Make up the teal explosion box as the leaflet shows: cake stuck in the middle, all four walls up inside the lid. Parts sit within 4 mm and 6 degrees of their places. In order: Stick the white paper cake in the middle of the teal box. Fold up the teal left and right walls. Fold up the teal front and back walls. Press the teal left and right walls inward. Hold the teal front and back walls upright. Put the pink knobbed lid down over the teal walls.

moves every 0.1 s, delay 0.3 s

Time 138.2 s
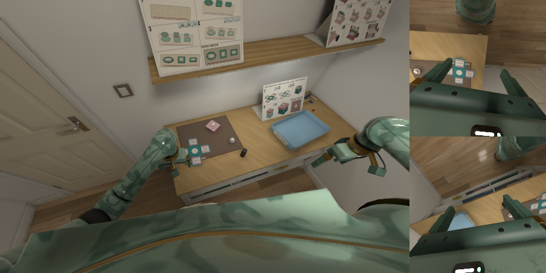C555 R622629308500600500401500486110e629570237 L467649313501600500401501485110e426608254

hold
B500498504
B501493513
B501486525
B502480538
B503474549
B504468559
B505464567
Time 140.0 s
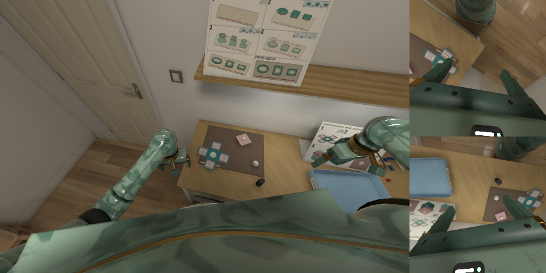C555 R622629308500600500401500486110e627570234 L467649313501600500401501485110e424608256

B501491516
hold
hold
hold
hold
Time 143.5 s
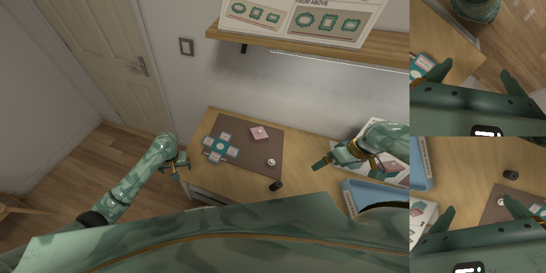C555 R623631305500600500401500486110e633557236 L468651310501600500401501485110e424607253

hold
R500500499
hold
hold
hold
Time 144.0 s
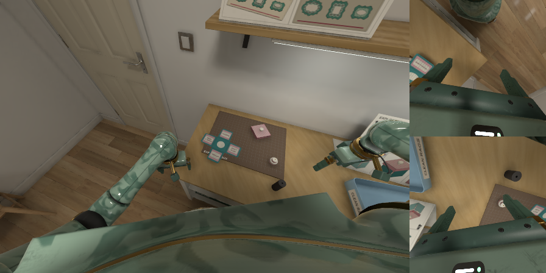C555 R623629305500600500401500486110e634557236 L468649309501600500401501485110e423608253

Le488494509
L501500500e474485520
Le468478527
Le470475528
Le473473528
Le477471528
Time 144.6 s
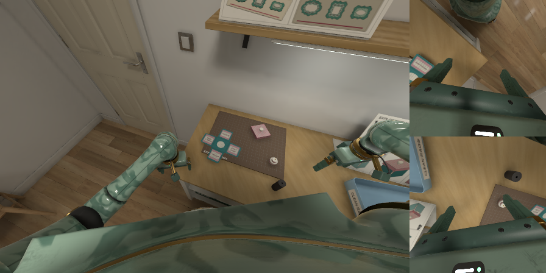C555 R623629304500600500401500486110e634557235 L468649309501600500401501485110e418605257

Le481470527
Le484468527
Le488467527
Le491467526
Le495474520
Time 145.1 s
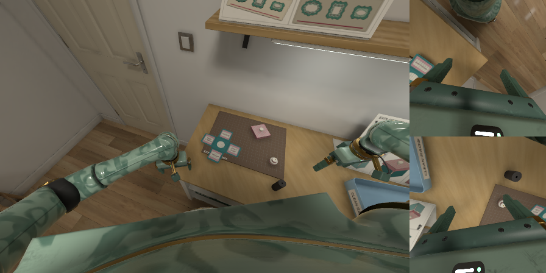C555 R623629304500600500401500486110e634557235 L468649309500600501401500486110e406591271

L499499500
hold
hold
hold
R500499500
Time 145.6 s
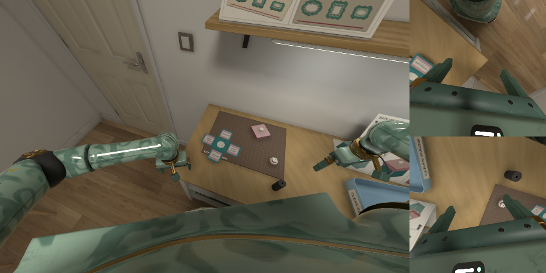C555 R623629304500600500401500486110e634557235 L468649309500600500401500486110e402578282

Re500502500 L500499500e498501502
Re500506499 Le497503504
Re500510498 L500499500e496505505
R499499500e500512498 Le496507505
Re500513498 Le495509506
Re500515499 Le495509507
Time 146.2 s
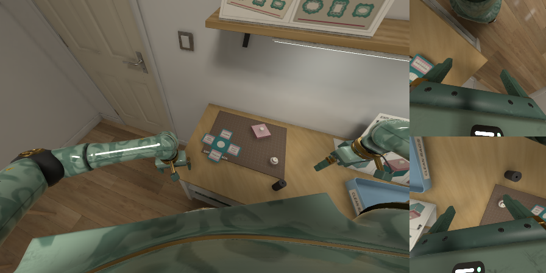C555 R623627304500600500401500486110e634556235 L468647309500600500401500486110e401577282

Re500516499 Le495510508
Re500516499 Le496510508
R499500500e500516500 Le496510508
Re500515500 Le496509508
Re500514500 L500500500e497508508
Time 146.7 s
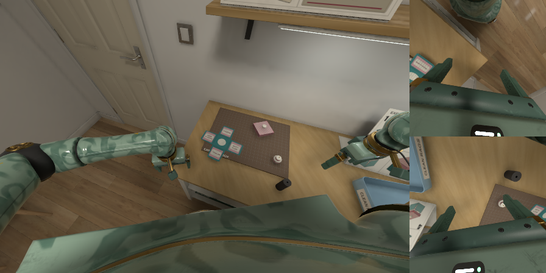C555 R623617302500600501401500486110e634555232 L468638307500600500401501486110e399572284

R500500500e500512501 Le497507508
R499501500e500510501 Le498506507
Re500508501 L500501500e498505505
Re500505501 Le499503504
hold
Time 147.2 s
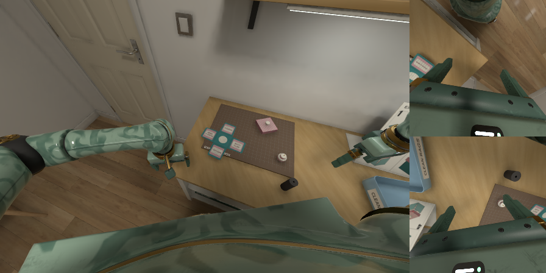C555 R623607300501600501401501486110e634552229 L468627305500600500401500486110e398566286

hold
hold
hold
R499505501500495501465e499507500 L505501501502511498500
R497511503500490500500e497516504 L510501503505523498500
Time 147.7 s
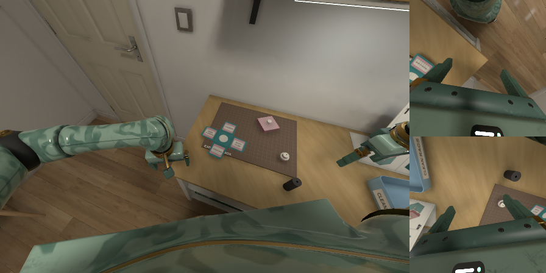C555 R623603299501600500401501486110e634551228 L469624304500600500401500486110e398564286

R496515504500487500500e496520505 L514501504508533498500
R495517505500485500500e496519505 L516500506510539498500
R494518504500483500500e496516505 L517501506510541499500
R493518505500483500500 L517501506511541501500
R492518506500483500500 L517501506512542502500
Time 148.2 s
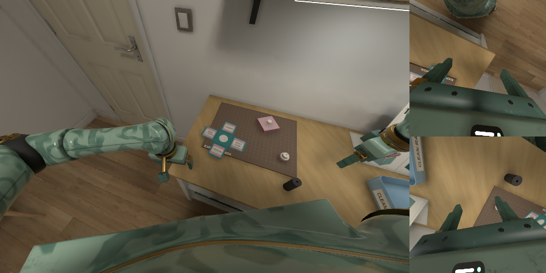C555 R622608300500600500404500472075e634556229 L473624305504600508403503522110e399566286

R492517507500484500500 L517500506513541503500
R492516507501484500500 L517500506514540505500
R491515507501484500500 L516501506514540506500
R490515508500483500500 L516501506515540507500
R489514509500483500500 L516501506515539508500
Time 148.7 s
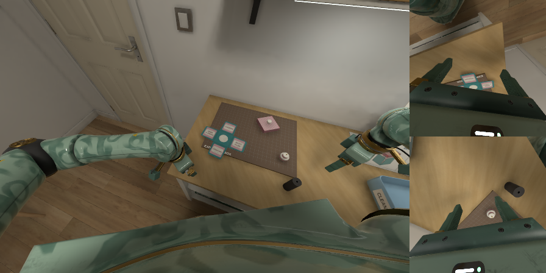C555 R618618304500600499417500444075e633561233 L482624309513597523445488582110e403571286

R488513510500484500500 L517502507516539509500
R488511510501484500500 L516503507517538511500
R487510511501484500500 L515503507518537512500
R487509511500484500500 L515503508518537513500
R487508512500484500500 L515504508518537514500
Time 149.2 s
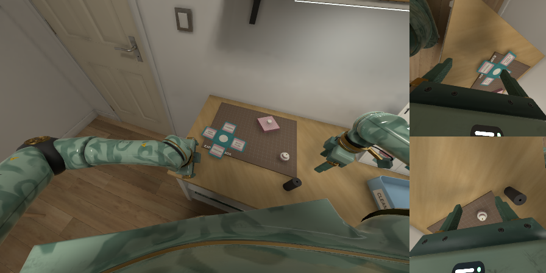C555 R612626309500600499439499421075e633563240 L491625312520591537515460590110e407572288

R487507512500483500500 L514504508519535515500
R486505512500484501500 L514505508520534516500
R486504512501484501500 L513506509520533517500
R485503513501484500500 L512508509520532519500e516487512
R484503513500483500500 L511508509521532520500e518486512
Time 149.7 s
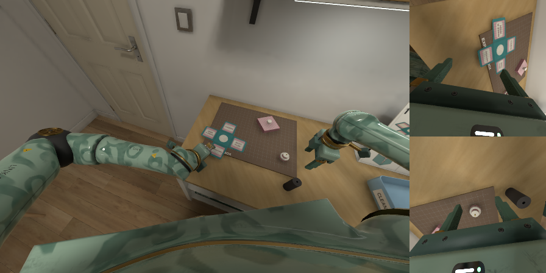C555 R604631315501600499466499406075e633562250 L499628316527581551575449542110e412569292

R485502513500483501500 L509509509522531521500e519487511
R485502512500484501500 L508509509522529521500e519489510
R487501510500487500500 L506508507518523517500e517491507
R490501508500490500500 L504506505514517513500
L501503502508509508500
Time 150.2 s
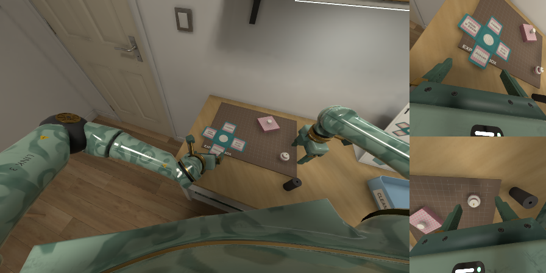C555 R596632322500600499496499400075e630567257 L505632321533570563594478475110e421563297

R498500501501498500500 L500501500
L500500499500500500500
hold
R500500499
hold
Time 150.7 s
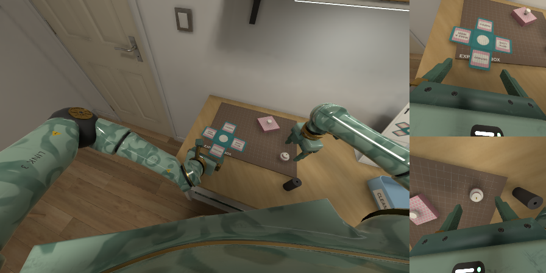C555 R593633325500600500508500400075e627572261 L506635324535564568588501453110e427560300

hold
R500499500
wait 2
R500511501
R500522502
R500529502
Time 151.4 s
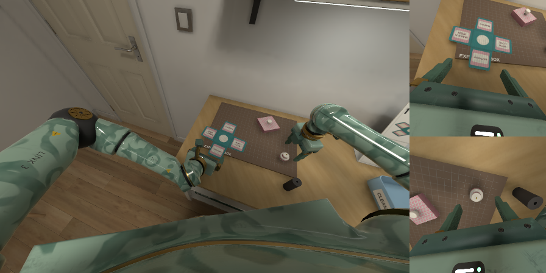C555 R593633325500600500508500400075e627572261 L506635323536564568589500453110e427560300

R500529502
R500525500
R500517500
R500508499
R500502500
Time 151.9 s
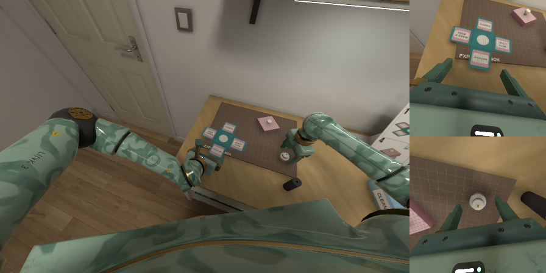C555 R593645326500600499508499400075e623579260 L506635323536564568589500453110e427560300

hold
R500500500500500500462
hold
hold
hold
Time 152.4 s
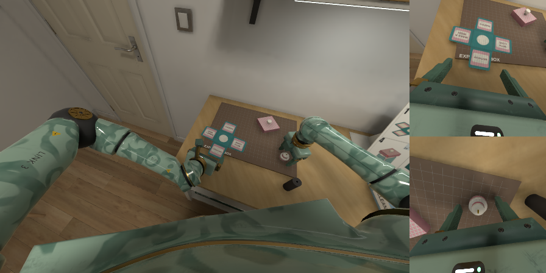C555 R593648326500600500508500400069e621581260 L506635323536564568589500453110e427560300

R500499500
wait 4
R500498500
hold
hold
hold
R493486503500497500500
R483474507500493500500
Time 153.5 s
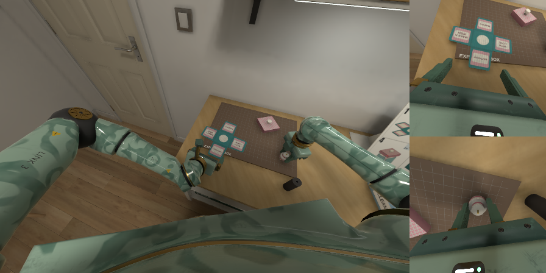C555 R593648326500600500508500400039e621581260 L506635323536564568589500453110e427560300

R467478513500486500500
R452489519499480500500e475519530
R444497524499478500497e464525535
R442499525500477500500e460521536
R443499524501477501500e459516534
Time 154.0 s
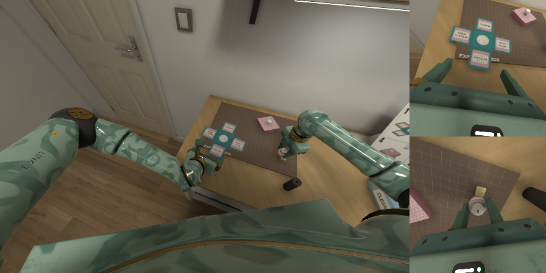C555 R585641329500600500519500402039e620580265 L506635324536564568589500454110e427560300

R443500523500477501500e456513533
R443501524500477500500e453510532
R443500524501477500500
R442500524501477501500
R445501523500478501500 L500499500
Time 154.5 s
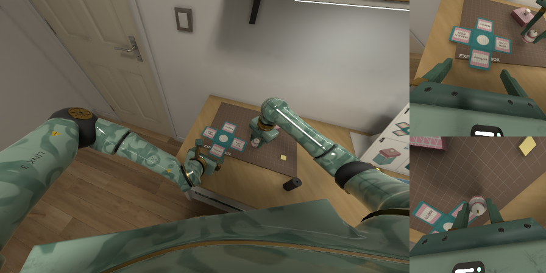C555 R558640340500600499554499416038e599590284 L506635323536564568589500454110e427560300

R457507518500482501500
R470511513501486501500
R485509506
R495504502501498500500
hold
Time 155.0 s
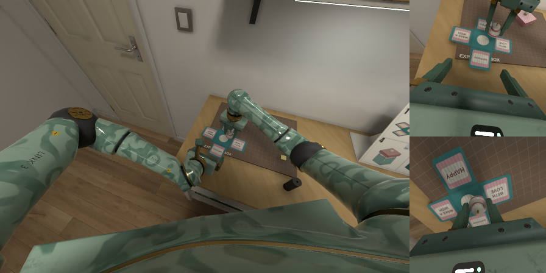C555 R527641353501600499585499447038e574590298 L506635324536564568589500454110e427560300

R501500499
hold
hold
hold
hold
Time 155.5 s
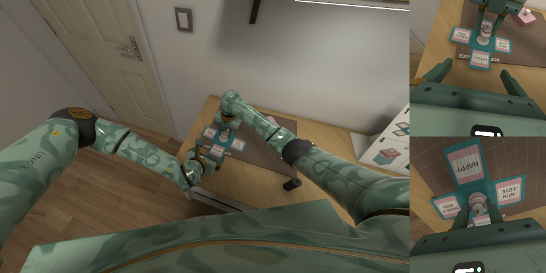C555 R523643354501600499588499453038e569590299 L506635324536564568589500453110e427560300

hold
R500500499
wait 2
R501500500
hold
R500501499
R498506499500498500500
R497511498500497500500
R498511498
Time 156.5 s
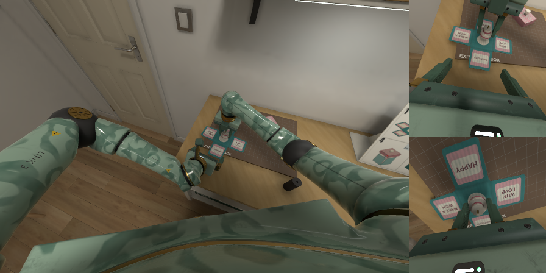C555 R523644354501600500588499453038e570590299 L506635324536564568589500453110e427560300

R499508499501498500500
R500508500
R500508500
R500505499
R500504499
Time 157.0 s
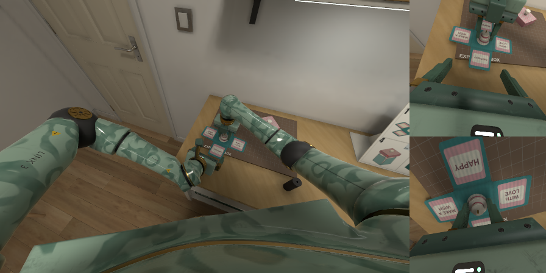C555 R522648354501600500590499456038e569591298 L506635324536564568589500453110e427560300

hold
hold
R500498499 L507506510
R500492499 L514513520500499500500
R500485500 L519516526500498500500
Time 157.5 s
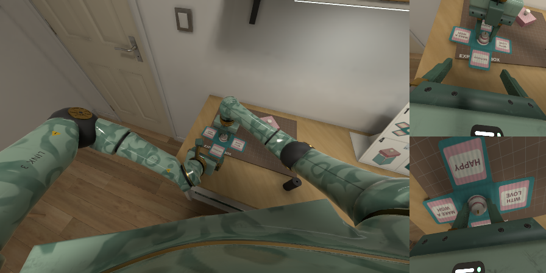C555 R522649354501600501590499457038e568591298 L506635324536564568589500453110e427560300

R500480500 L521516528500498500500
R500481500 L520516527500498500500e522514496
R500484500 L517515523e517516494
R500491500 L509509513e510511495
L503502505
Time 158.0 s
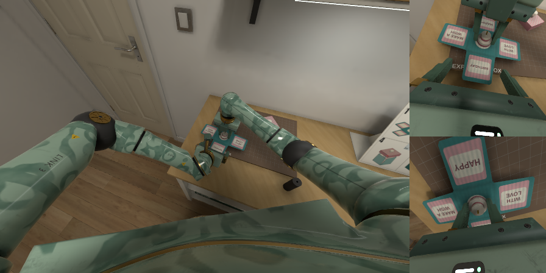C555 R522643354501600501590500457038e570591298 L515642335534564569590500456110e436563300

hold
hold
hold
L505504509
L509507517500501500500e511506497
R500500500 L507506515e507508497
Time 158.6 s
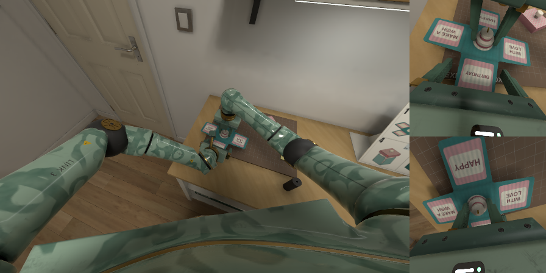C555 R522640354501600500590499457038e570590299 L518645340533564569590500456110e441567298

R500503500 L504503508500501500500e501507497
R500510499
R500517499
R500522499
R500521499
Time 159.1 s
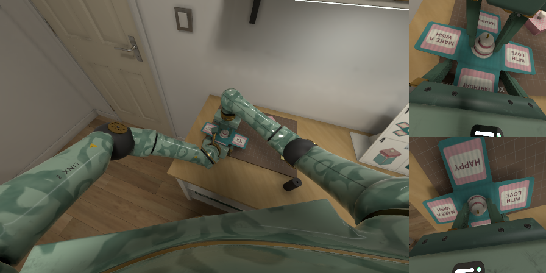C555 R522641354501600500590499457038e570590299 L521647346534564568589500455110e444570297

R500515499
R500511499
R500506499499500500500
hold
hold
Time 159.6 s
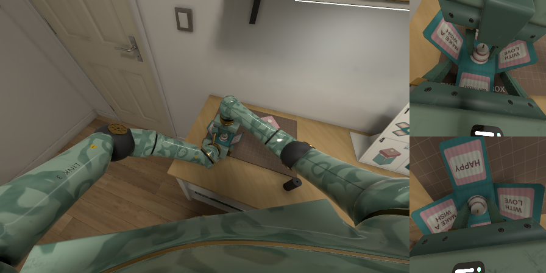C555 R522649354501600501590500457039e569591298 L521647346534564568589500455110e444570297

L500500500500500500490
L500500500500500500490
L500500500500500500490
hold
L500500500500500500497
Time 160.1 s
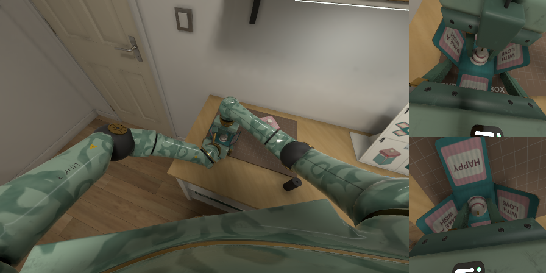C555 R522650354501600500590500457039e568591298 L521647346534564569589500455100e444570297

hold
hold
hold
hold
hold
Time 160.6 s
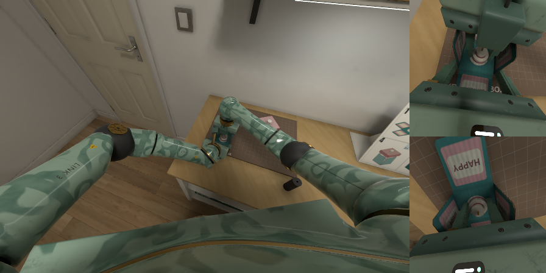C555 R522650354501600500590499457039e568591298 L521647346534564569589500455088e444570297

R501502499
R501501499500500500510
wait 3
R500498499
R499482499
R499463500
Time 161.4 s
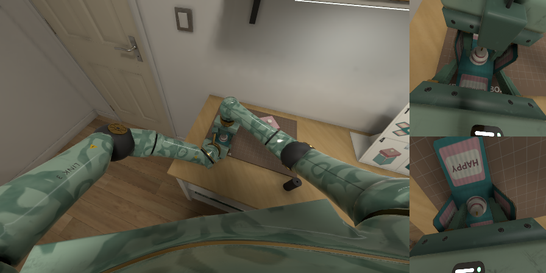C555 R522650354500600500590500457048e569592298 L521647346534564569589500455088e444570297

R498450499
R497450497e504489509
R497464497
R499482499499500500540
R500494500499500500540
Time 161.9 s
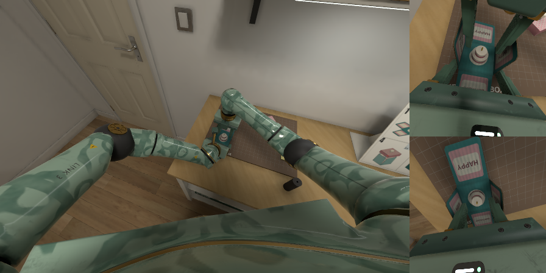C555 R522637354500600500590500457049e571589300 L521647346534564569589500455088e444570297

R500498500500500500540
R500499499500500500525
hold
hold
R500503500
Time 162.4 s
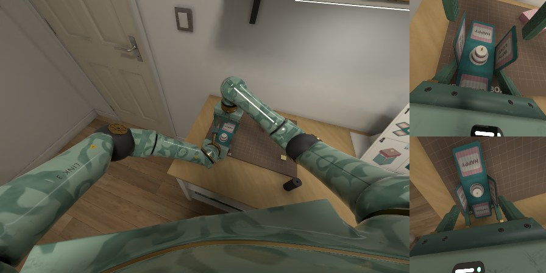C555 R521628353500600500590500457091e572587302 L521647346534564569589500455088e444570297

R500521500
R500540500
R500550499
R500548499 L500500500500500500522
R500533499
